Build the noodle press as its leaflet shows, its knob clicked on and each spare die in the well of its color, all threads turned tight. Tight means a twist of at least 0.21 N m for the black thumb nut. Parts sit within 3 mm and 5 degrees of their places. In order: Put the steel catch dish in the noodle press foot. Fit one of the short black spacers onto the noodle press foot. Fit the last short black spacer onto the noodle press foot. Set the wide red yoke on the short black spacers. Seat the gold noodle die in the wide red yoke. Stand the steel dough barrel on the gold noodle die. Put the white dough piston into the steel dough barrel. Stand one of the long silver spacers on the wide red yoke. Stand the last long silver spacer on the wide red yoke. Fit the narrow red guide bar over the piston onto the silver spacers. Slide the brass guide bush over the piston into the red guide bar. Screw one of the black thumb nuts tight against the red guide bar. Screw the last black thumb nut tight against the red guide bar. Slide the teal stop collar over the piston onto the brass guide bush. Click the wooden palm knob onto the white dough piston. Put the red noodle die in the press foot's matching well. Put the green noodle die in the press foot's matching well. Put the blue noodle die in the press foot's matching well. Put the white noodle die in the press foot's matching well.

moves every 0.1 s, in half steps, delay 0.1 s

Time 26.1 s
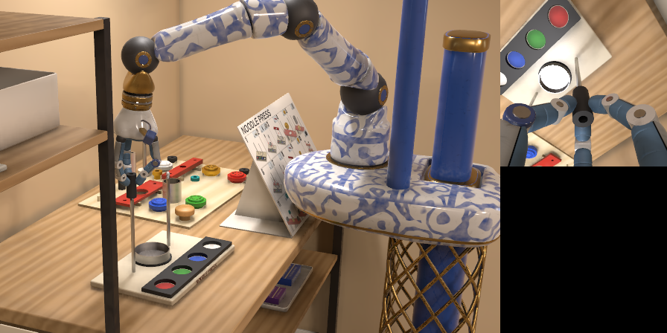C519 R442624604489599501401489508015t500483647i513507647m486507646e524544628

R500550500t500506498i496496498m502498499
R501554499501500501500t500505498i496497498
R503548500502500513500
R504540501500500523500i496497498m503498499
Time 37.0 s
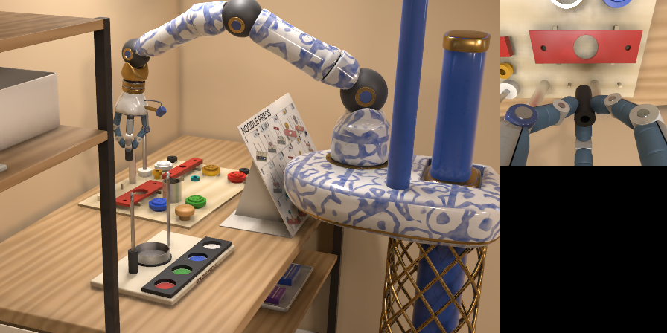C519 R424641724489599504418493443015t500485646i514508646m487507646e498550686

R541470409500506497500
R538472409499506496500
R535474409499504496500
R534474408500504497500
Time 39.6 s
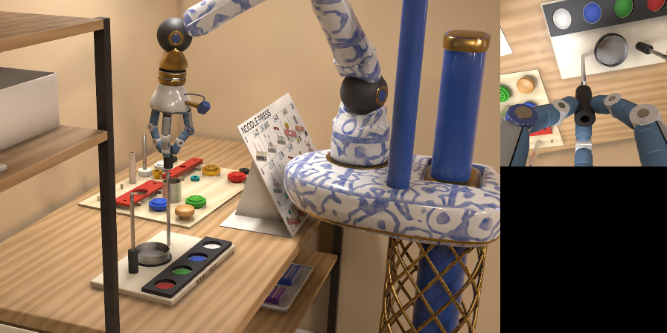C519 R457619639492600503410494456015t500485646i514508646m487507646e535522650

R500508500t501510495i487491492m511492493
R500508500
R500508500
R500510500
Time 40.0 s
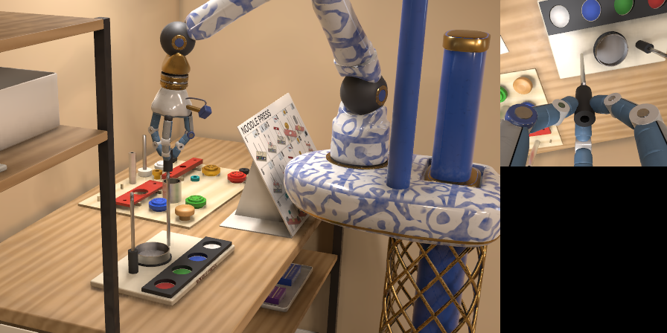C519 R457621639490600502410492456015t500485646i514508646m487507646e535522650

R500510500
R500508500e500506492
R501506501
hold
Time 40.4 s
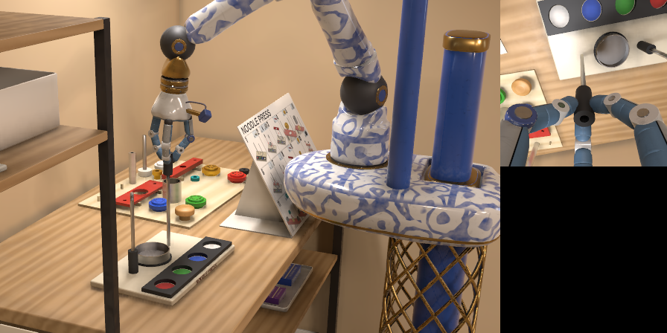C519 R457623639490600503410492456015t500485646i514507646m487507646e534523649

R500500500
hold
hold
R500518500t501508496i490493494m508495496
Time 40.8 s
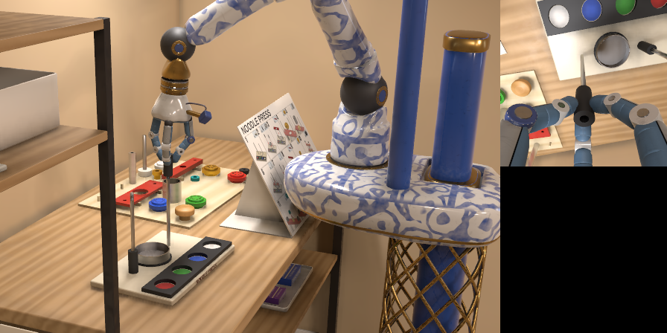C519 R457624639490600502410492456015t500485646i514507646m487507646e534523648

R501538501t501507497i492495496m505496497
R500550500t501506497i493496496m504497498
R500552500499500501500t501505498i494496497m503497499
R501548501493500510500
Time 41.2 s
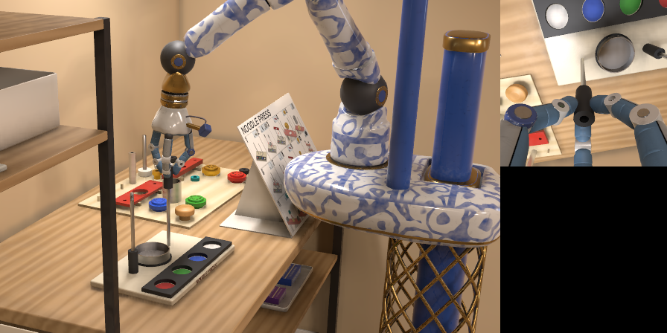C519 R457632639490600502410492456016t500485646i514508646m486507646e532525647

R504540501488498519500i495496498m503498499
R506534503483498523500t500504498
R506534503482500524500i496497498
R504536504482500527500t500503499
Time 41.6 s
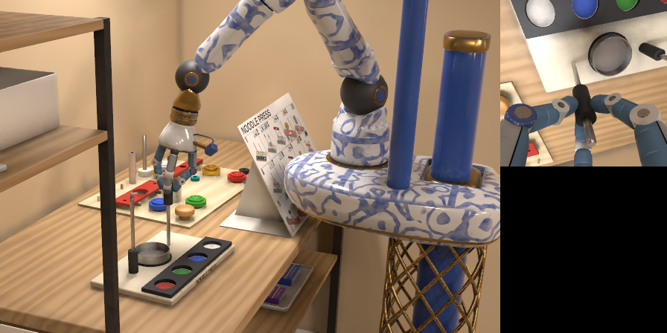C519 R457642639474596491413473458016t500485646i515508647m486508647e530524652

R504538504483498526500m502498498
R504534504483498523500
R504532504485498521500
R501530501488500519500m503499499
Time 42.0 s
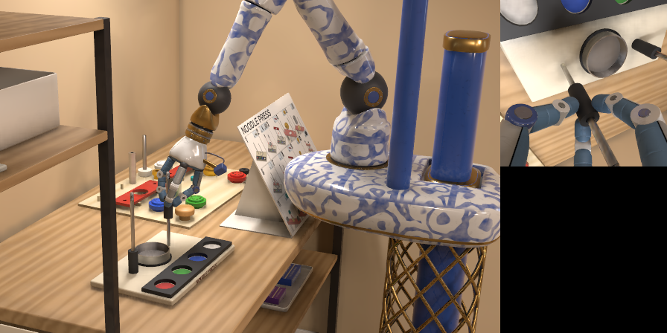C519 R458651640458589481421454461017t500486646i516510647m485507646e521525672

R499534499490500513500
R499542496493498507500t500501500m503500499
R500548497
R499548499497500500500
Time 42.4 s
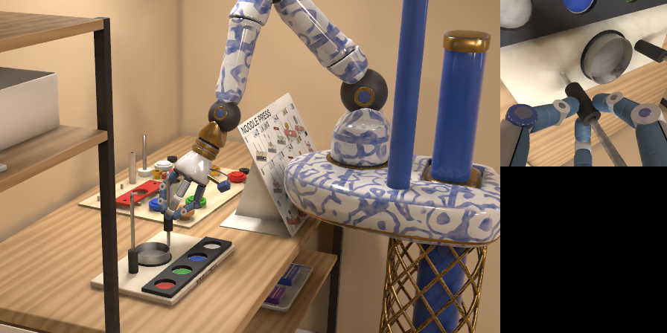C519 R458658640452585477424447462017t500486646i517509647m486507646e513532682

R499544499
R499532499
R499520499
R499510499
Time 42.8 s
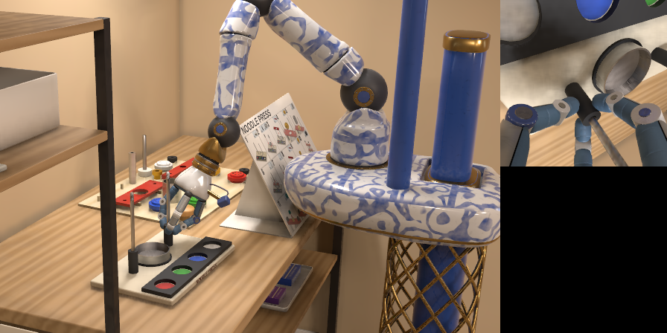C519 R458666640453585477424447463017t500486646i517509647m486508646e505540685

Rt500501500i493496497m504501499
hold
hold
R500500500
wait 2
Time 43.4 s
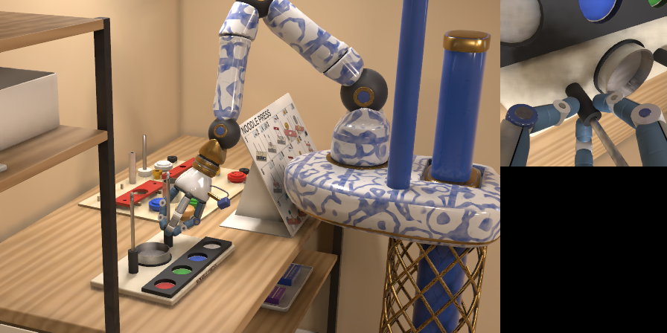C519 R458667640452585477424447463017t500487646i517510647m486509646e504541685

hold
R500500500
hold
hold
hold
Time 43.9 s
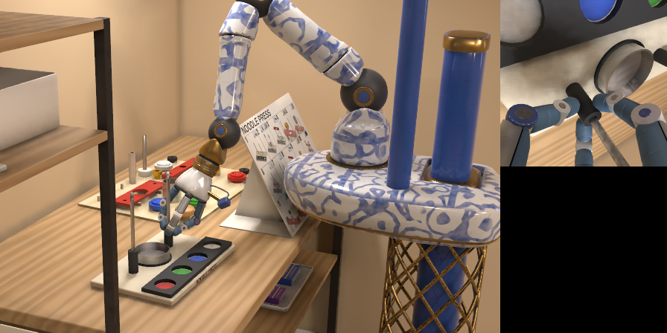C519 R458667640452585477424447463017t500487646i517510647m486509646e505540685

Ri494497497
R499502499i497499499m501500500
Rt500499500i501500500m499500500
R499502499i501500500m499501500
Rt500497500i502500500m498501500
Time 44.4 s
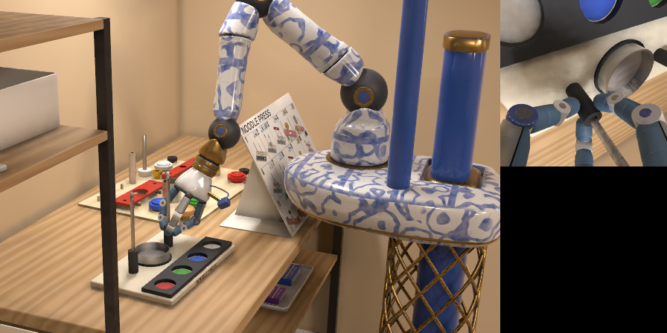C519 R458667640452585477424447463018t500487645i517510648m486509647e504541685

R499502499t500497501i502501500m498502500
Rt500494501i504502500m496502500
Rt500489501i505503499m494503500
Rt500488500i503502499
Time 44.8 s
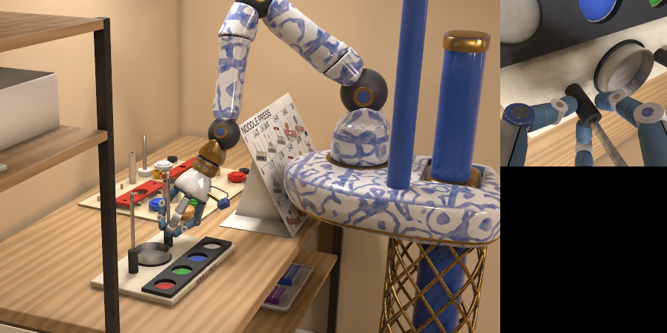C519 R458667640452585477424447463025t500482646i521512648m483511646e504541685

Rt500494500m496502500
hold
R506488503
R516474507
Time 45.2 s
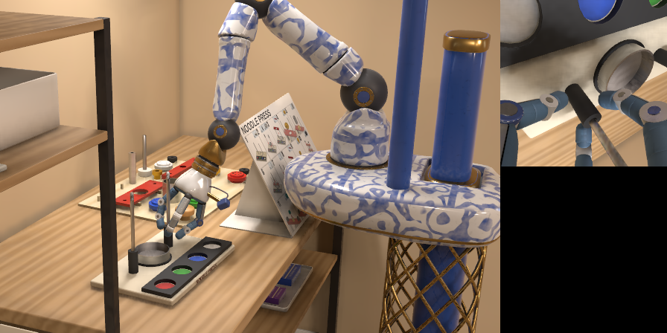C519 R458667640452585477424447463036t500473646i523513647m478513646e504541685

R524454512500502497500
R533436518500506494500
R537420522498508493500
R536410526497510492500t500498500i502501500m498501500
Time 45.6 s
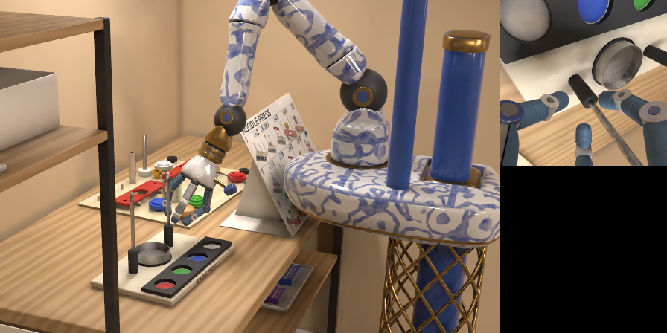C519 R463658642454586477422448465036t500474646i523513647m478513646e513531685

R526406534498510490500t500492500i506504500m493504500
R515404537500510489500t500487500i511506500m488507500
R492408537498510490500t500484500i514508500m485509500
R469416540497514489500t500483500i516509500m484509500
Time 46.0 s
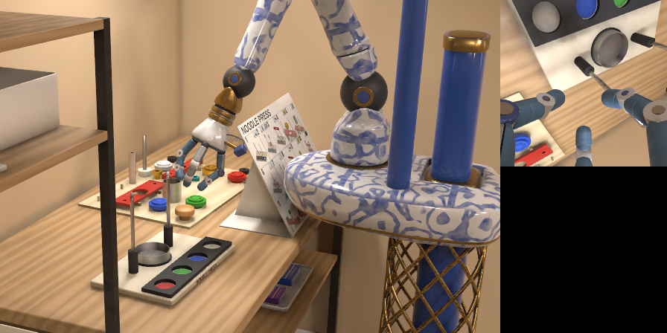C519 R469637649458588480416453471048t500467646i528516647m472516647e538515679

R446436550498518484500t500482500i517510500m484509500
R429460556500520483500
R423490565501524482500m493504500
R429516570501524482500
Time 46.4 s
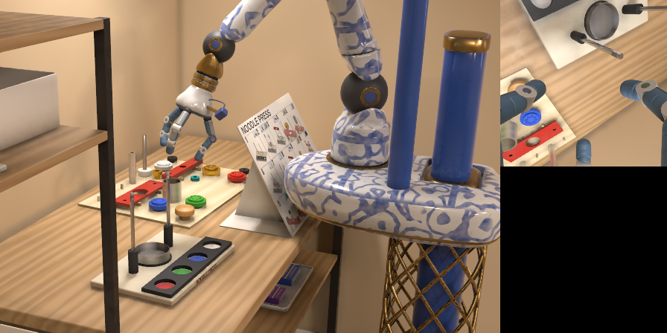C519 R459623659465592482409462483090t500446647i546526647m455526647e543514676

R440536573500524483500
R450550577500524486500
R460556578501522487500
R466556578501522487500
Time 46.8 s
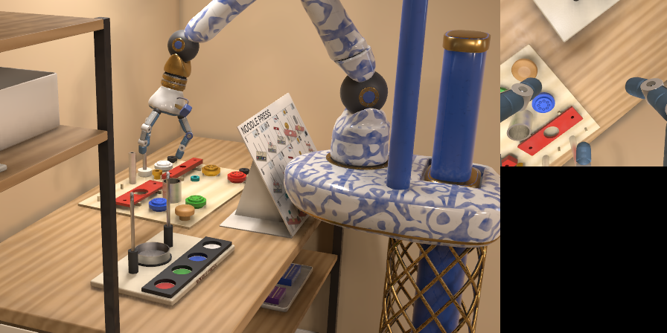C519 R446630676476596488403475500095t500444646i549528647m452528647e526522677

R466554581503522486500
R466552584503522486500
R464548585504524487500
R463544587505524486500
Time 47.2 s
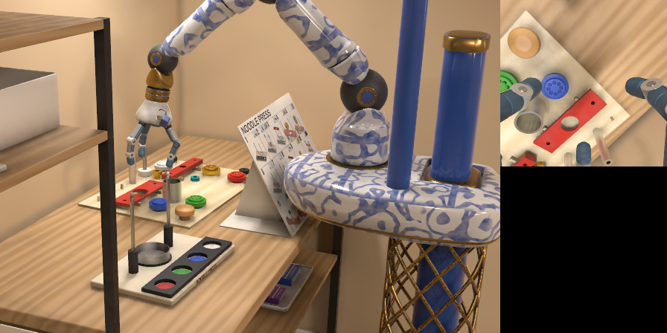C519 R438643694485599492402487517096t500444646i549528647m452528647e511533682

R463544584505524486500
R462548583507524487500
R464556574507520490500
R473562560504516493500
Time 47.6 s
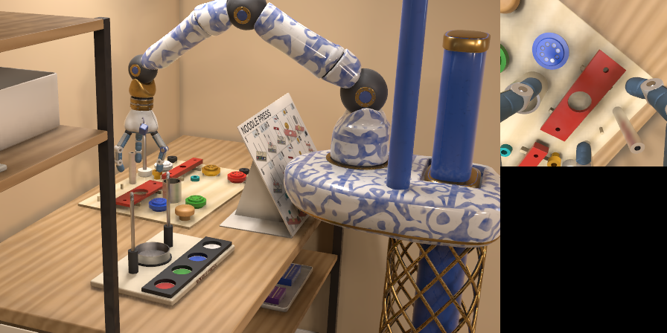C519 R430653713496600497406497534096t500444646i549528647m452528647e498550688

R482556538504512496500
R490542519
R496524504
R500508500
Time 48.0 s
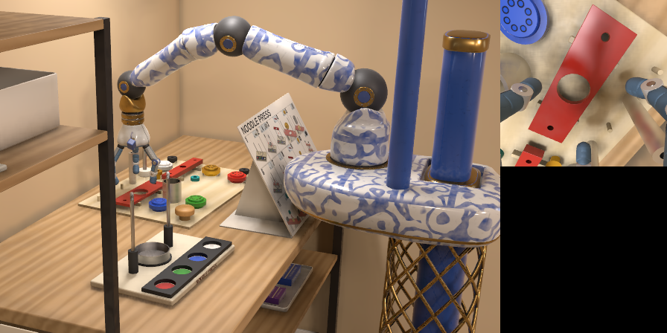C519 R426665723501600500410501543096t500444646i549528647m452528647e492565692

hold
hold
hold
hold
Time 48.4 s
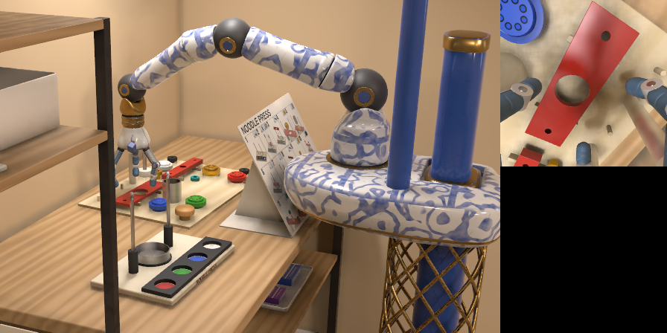C519 R426666723500600500409500542096t500444646i549528647m452528647e491566692

R500508500
R501520499
R503524500
R503524500
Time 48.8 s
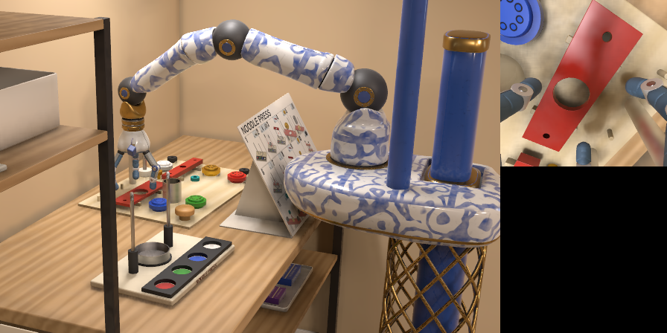C519 R426669723500600500409500542096t500444646i549528647m452528647e491567693

R501524499499500501500
R501520499t500504500i498499500m502499500
R501514501t500506500i496498500m504498500
R501508501
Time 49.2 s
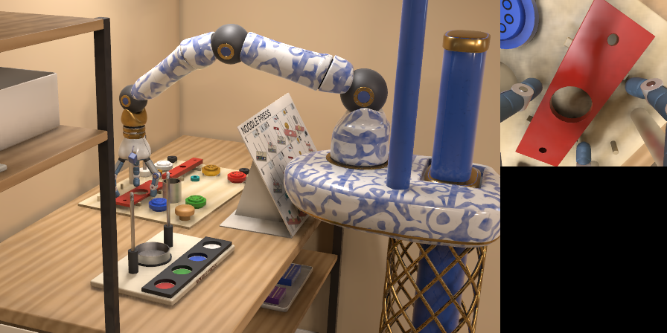C519 R426674722500600500409500542094t500446646i548528647m453527647e490569693

Rt500504500i496498500m504498500
Rt500504500i496498500m504497500
Rt500504500i496497500m504497500
Rt500499500i496497500m504497500
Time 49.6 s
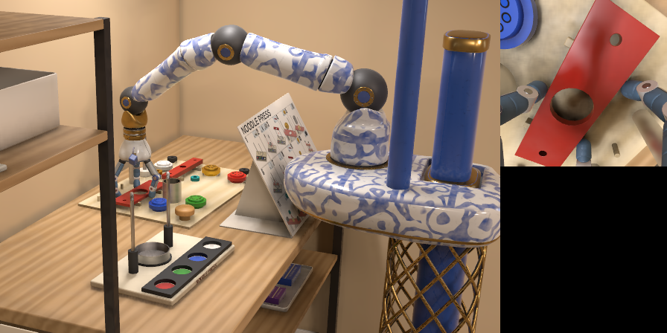C519 R427674722499600500409500542083t500451646i543525647m457525647e490570693

Rt500499500i496497500m504498500
Ri496497500m500500499
Ri496497500m499501500
Ri496497500
Ri495497499
Rt500503500i497498499m504498500
Rt500508499i493495498m510494498
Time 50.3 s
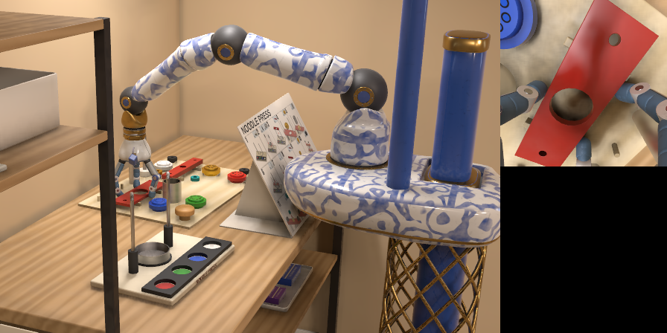C519 R427674722499600500409500542078t500450647i538522647m459524647e490570693

Rt500513498i489493497m515491497
R500496500t500513498i488492497
R500482500t500515498i488490497m510492498
R501464496t500516498i492489498m506492499e504478487
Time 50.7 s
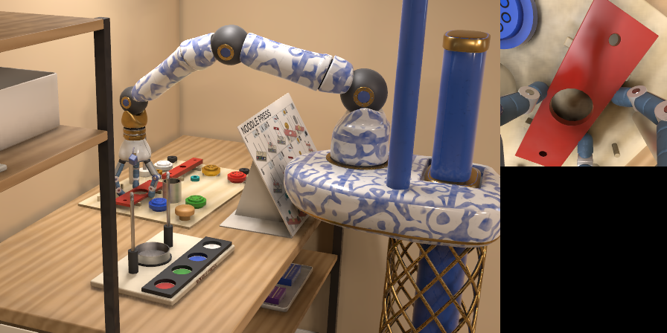C519 R427674722499600500409500542067t500452646i532521645m468521645e490570693

R503440480t500515498m504492499
R504422462t500514498i494488498m504491499
R509420445
R514426428i495487497m504490498
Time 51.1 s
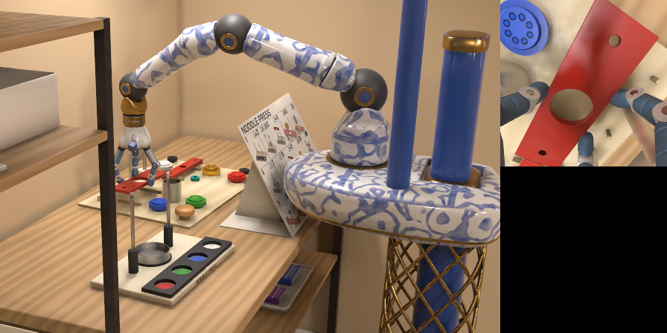C519 R427662718499600500409499542066t500452646i530521646m469521646e493561689

R516434415
R514440411
R516444409i496487498m502491499
R517446408
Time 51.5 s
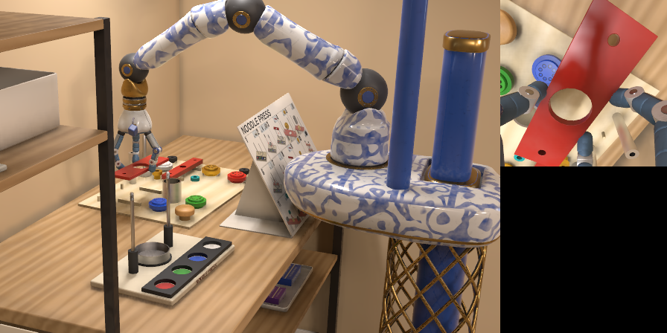C519 R430648700499600500409499542066t500451646i531520646m469520646e499547678

R517448408499498499500
R517448408
R518450406i496488498m501490499
R521452406
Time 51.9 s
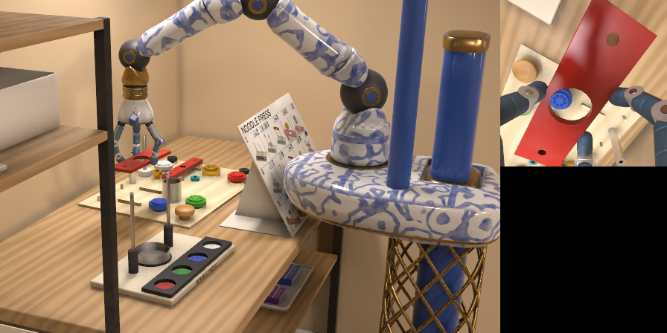C519 R434636680499600499409499542066t500451646i531519646m469520646e507539668

R521454406
R520458405
R520464402
R523470399499498499500e525494457
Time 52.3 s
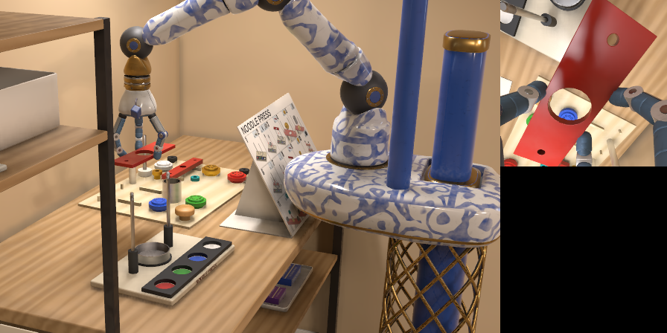C519 R438626659499600499409499542066t500451646i531519646m468519646e514533659

R523478399
R524488398
R520502405
R519512415
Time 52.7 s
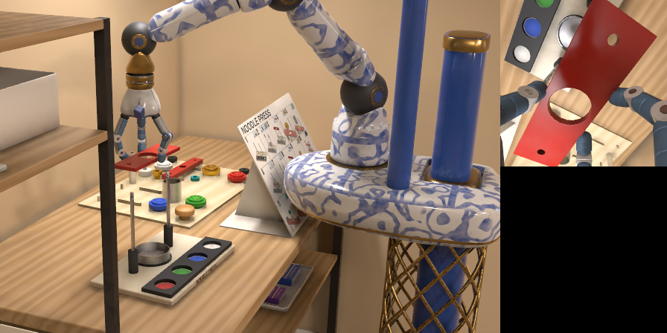C519 R443622636499600499409500541066t500451646i531519646m468519646e519533650

R513522440
R507526473
R503516491
hold
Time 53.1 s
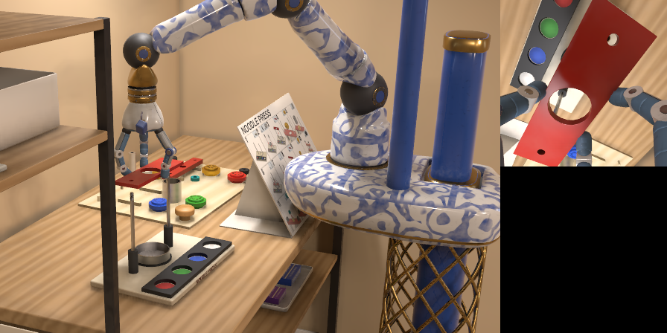C519 R446626623500600499409500541066t500450646i531519646m468519646e519535644

hold
hold
hold
R500500500
R500502500501498501500
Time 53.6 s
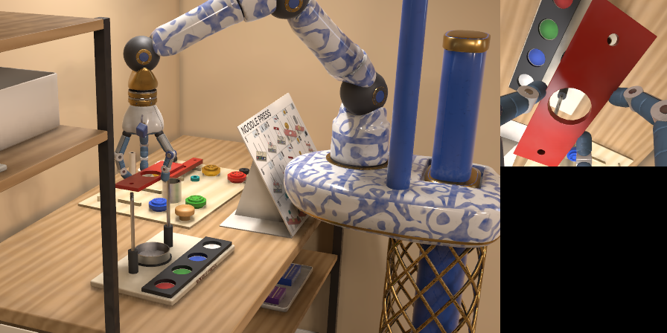C519 R446627622500600499409500541066t500450646i531519646m468519646e519536644

R500504503504498501500
R500504503
R500506503
R500508503
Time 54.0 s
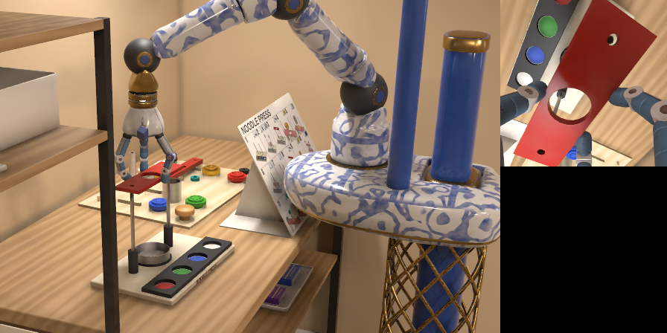C519 R446628623499600501408499540066t500450646i531519646m468519646e519536643

R500508500
R500506500
R500506500
R501508501
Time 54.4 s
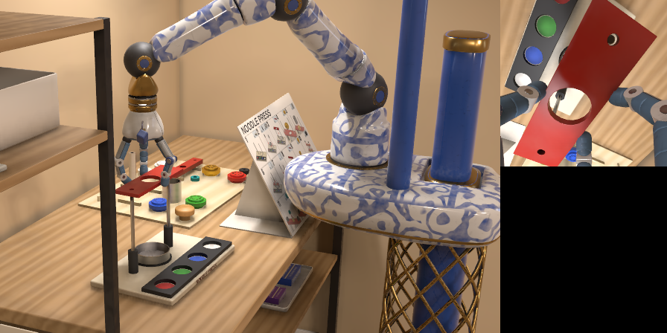C519 R446630623499600501408499540066t500450646i531519646m468519646e519537643

R501508501m500491499
R500506500
hold
hold
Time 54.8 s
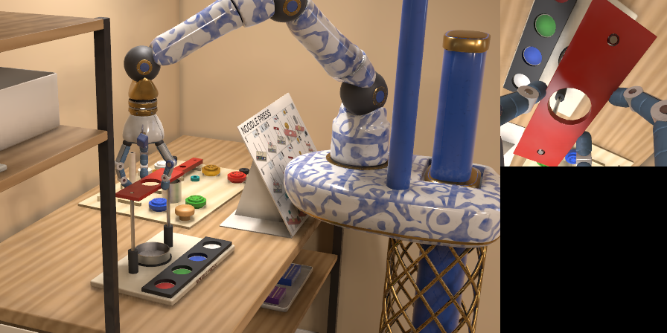C519 R446632623499600501408499540066t500450646i531519646m468519646e518537643

hold
R501516501
R500536500
R500548500
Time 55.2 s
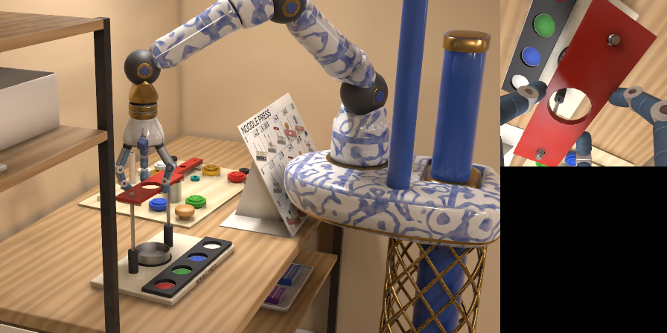C519 R446635623499600501408499540066t500450646i531519646m468519646e518538643

R501554499
R503560500
R501558501
R499558501
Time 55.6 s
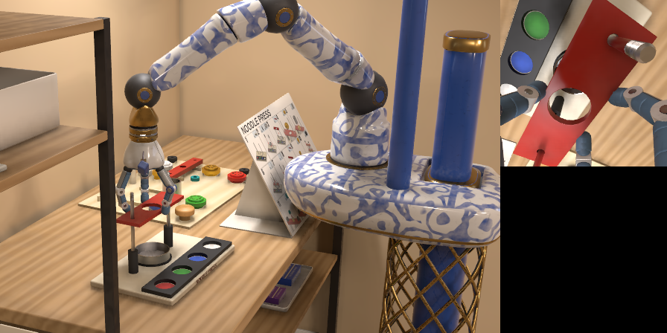C519 R446649623499600501408499540066t500450646i531519646m468519646e513544640

R500556500
R500548500
R500538500
R501524501
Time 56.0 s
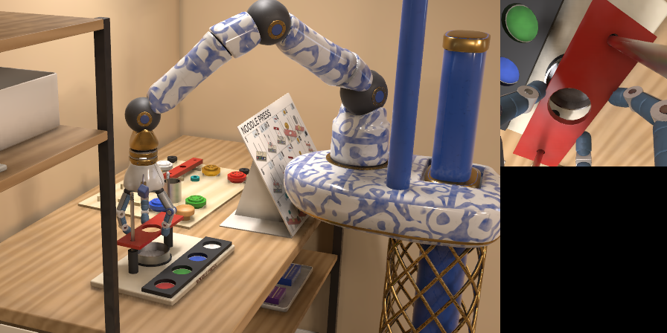C519 R446660623499600501408499540066t500450646i531519646m468519646e510549639

R501514501
hold
R500500500
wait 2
Rt500508499i498495499m501496499
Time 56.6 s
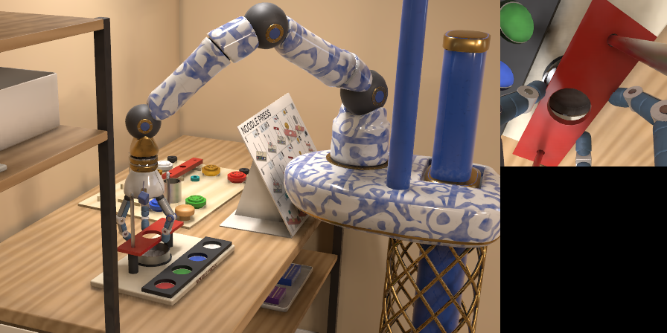C519 R445662623499600501408499540067t500449646i531520646m468519646e509551639

Rt500501500i499500500m500500501
Rt500499500i501500500m499500500
Rt500499500i502500500m498501500
Rt500498500i503500500m497501500
Rt500498500i503501500m497501500
Rt500492500i513506500m488506500
Rt500490500i517508500m486507500
Rt500494500i514507500
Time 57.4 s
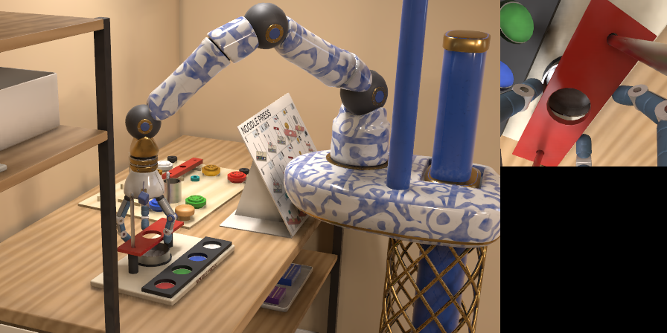C519 R446662623499600501408499540082t500443647i538523647m461523647e509551639

Rt500499500
Rt500503500i502501500
Rt500504500m499501500
R500490500t500504500
R500474500
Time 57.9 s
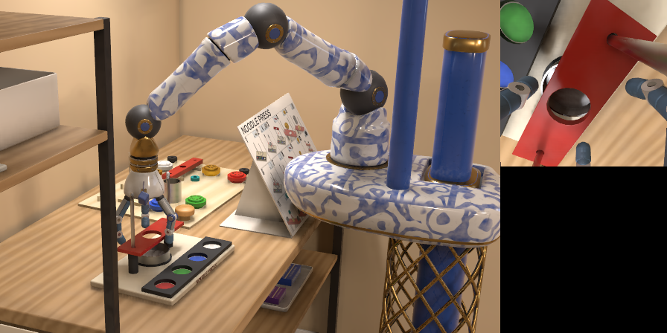C519 R446662623499600501408499540097t500441646i548528647m452527647e509551639

R496452504
R487432513
R474424530t500505500i495497500m505497500
R460426550t500510500i490494500m510495500
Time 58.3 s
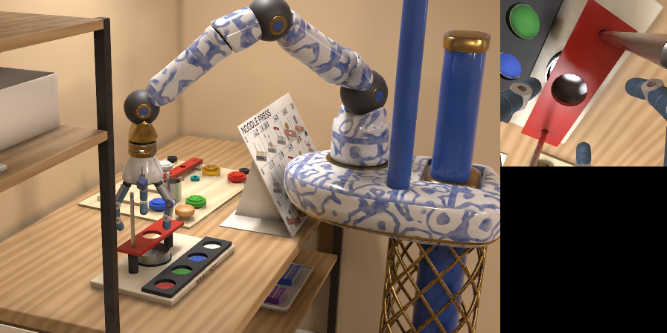C519 R443650625499600500408499540096t500444646i548528647m452528647e511545643

R453440566t500511500i490494500m510494500
R453460580t500510500i496497500m504498500e481502534
R459476591t500504500i496497500m504497500
R470490599t500501500i498499500m502499500
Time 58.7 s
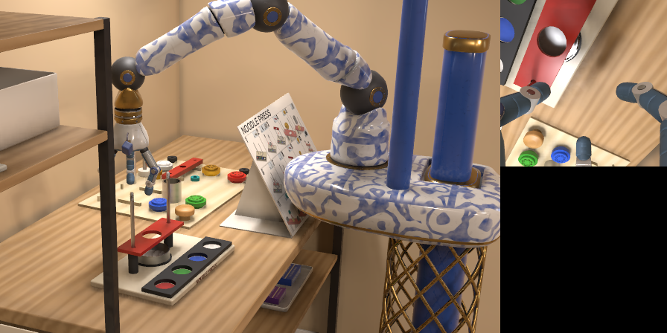C519 R435639638499600500408499540075t500455647i539523647m461523647e509544649

R486500603t500503499i493496499m507496499
R503506603t500502500i498499500m502499500
R513512604t500504500i496498500m504498500
R523516603t500500501i501501500m499501500
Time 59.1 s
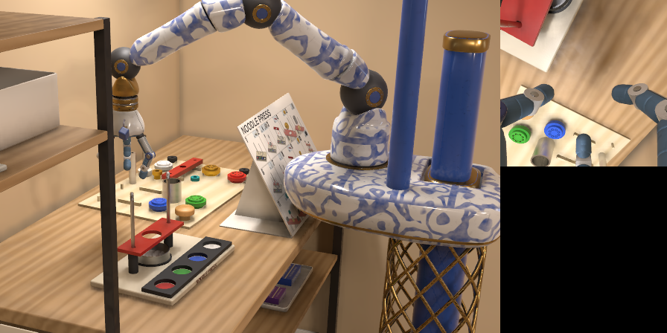C519 R431639660499600500408499540066t500458646i535520646m465520646e506542659

R530518601
R534518597i502501500
R537520597
R537520597
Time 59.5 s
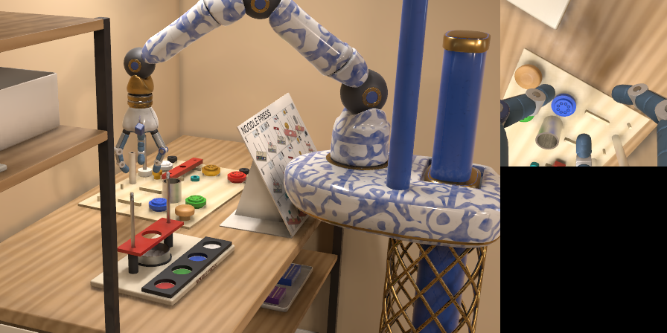C519 R437643683499600500408499540067t500458647i536521646m464521646e507538669

R538520598
R538522596
R540522594499502499500e498502542
R541520596
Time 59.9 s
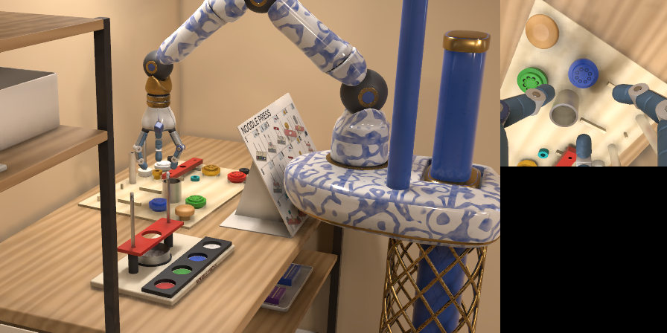C519 R446647704499600501408499540068t500458647i536521646m464521646e508537680

R541520596
R540522594
R540522594
R540520594
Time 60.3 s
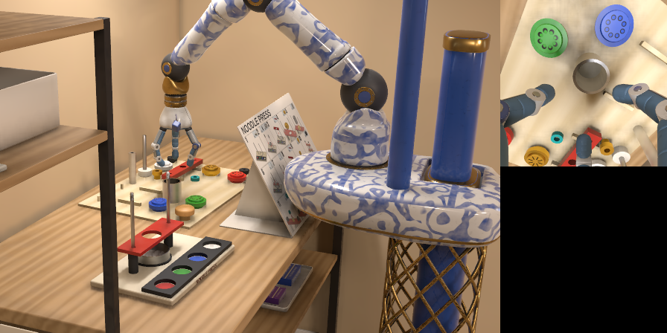C519 R456653728499600500409500541068t500458647i536521646m464521646e508539694

R542522597
R541522596
R540522594
R540524594
